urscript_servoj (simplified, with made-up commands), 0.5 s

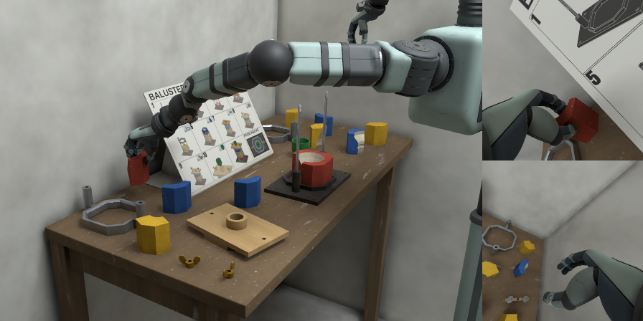R joints 148 34 51 108 71 -5 -5, 518 -229 341, 1 0 -100, 94 -34 1, 43, tips 13 11 104, 20 67 105, 5 67 105, -8 34 55. L joints 104 62 48 68 25 14 -52, 606 549 111, 19 9 -98, -86 -47 -21, 23, tips 13 -23 104, 20 -58 105, 6 -58 105, -8 -34 50. Torso joints 750. Base. Camera -501 1211 598, 69 -63 -36, -67 -74 0
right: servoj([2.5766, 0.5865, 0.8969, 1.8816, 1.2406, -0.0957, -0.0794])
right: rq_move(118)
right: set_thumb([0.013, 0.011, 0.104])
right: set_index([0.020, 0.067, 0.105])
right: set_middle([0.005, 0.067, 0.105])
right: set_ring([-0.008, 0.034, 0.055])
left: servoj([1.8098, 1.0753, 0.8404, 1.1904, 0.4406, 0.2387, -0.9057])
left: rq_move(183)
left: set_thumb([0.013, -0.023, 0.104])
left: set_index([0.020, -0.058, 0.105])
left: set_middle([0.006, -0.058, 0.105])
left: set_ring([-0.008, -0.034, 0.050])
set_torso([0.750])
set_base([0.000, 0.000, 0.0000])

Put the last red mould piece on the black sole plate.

right: servoj([2.5764, 0.5863, 0.8967, 1.8802, 1.2404, -0.0962, -0.0807])
right: rq_move(117)
right: set_middle([0.005, 0.068, 0.106])
right: set_ring([-0.008, 0.033, 0.055])
left: servoj([2.1811, 1.2307, 0.8584, 1.2374, 0.6223, -0.2518, -1.4817])
left: rq_move(230)
left: set_thumb([0.015, -0.048, 0.094])
left: set_index([0.019, -0.044, 0.101])
left: set_middle([0.005, -0.045, 0.100])
left: set_ring([-0.008, -0.035, 0.048])
set_base([0.000, 0.000, 0.0001])
